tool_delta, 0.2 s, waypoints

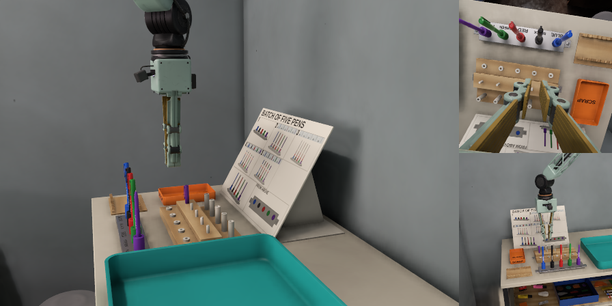R -147 243 1093, -1 100 -2, -30 2 95, 19. Camera 1223, 0 21 98, 100 1 0

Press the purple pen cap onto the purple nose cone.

R474531527498498500500
